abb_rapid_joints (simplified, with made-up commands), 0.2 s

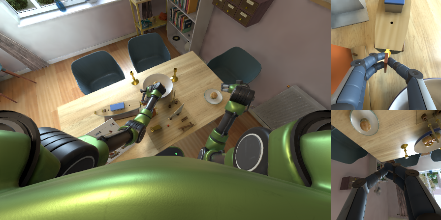R joints 23 -5 136 -14 -76 -110, 516 -378 1155, 70 12 -71, -18 98 -1, 0, tips 0 -4 145, 12 5 146, -12 5 146. L joints -21 19 67 -49 -78 -148, 552 188 901, -26 56 -79, 94 32 -8, 0, tips 0 9 144, 12 -8 146, -12 -8 146. Torso joints 749. Base. Head 0 66. Camera 93 -1 1732, 41 0 -91, 0 -100 0
T_ROB_R: MoveAbsJ [23.3,-4.5,136.2,-14.2,-75.7,-110.4], v10, fine, tool0;
T_ROB_R: g_MoveTo 0.0;
T_ROB_R: Set_thumb [0.0,-3.9,144.6];
T_ROB_R: Set_index [11.5,4.9,146.0];
T_ROB_R: Set_middle [-11.5,4.7,146.2];
T_ROB_L: MoveAbsJ [-21.3,18.5,67.1,-48.9,-78.2,-148.1], v10, fine, tool0;
T_ROB_L: g_MoveTo 0.0;
T_ROB_L: Set_thumb [0.0,9.4,144.3];
T_ROB_L: Set_index [11.5,-7.7,146.1];
T_ROB_L: Set_middle [-11.5,-7.7,146.1];
Set_torso [749.2];
Set_base [0.0,0.0,0.0];
Set_head [0.0,65.9];

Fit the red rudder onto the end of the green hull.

T_ROB_R: Set_thumb [0.0,-1.7,144.1];
T_ROB_R: Set_index [11.5,3.7,145.7];
T_ROB_R: Set_middle [-11.5,3.3,145.8];
T_ROB_L: MoveAbsJ [-21.2,18.7,65.7,-49.1,-77.3,-147.2], v30, fine, tool0;
T_ROB_L: Set_thumb [0.0,-10.8,134.1];
T_ROB_L: Set_index [11.5,13.0,135.2];
T_ROB_L: Set_middle [-11.5,12.6,135.2];
